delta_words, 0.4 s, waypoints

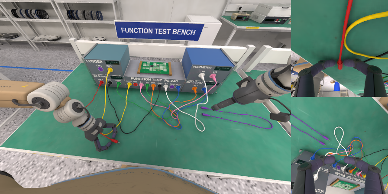R 277 306 213, -11 96 27, -92 0 -39, 19, tips 0 -18 130, 0 17 130. L -157 498 143, 44 88 -16, 34 0 94, 18, tips 0 18 129, 0 -17 130. Base. Camera 1348, 0 77 64, 100 0 0

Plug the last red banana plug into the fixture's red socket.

R right 0t500499500i500500500 L down 2 tipaway 0 close 9t500496501i500506501 B500500500
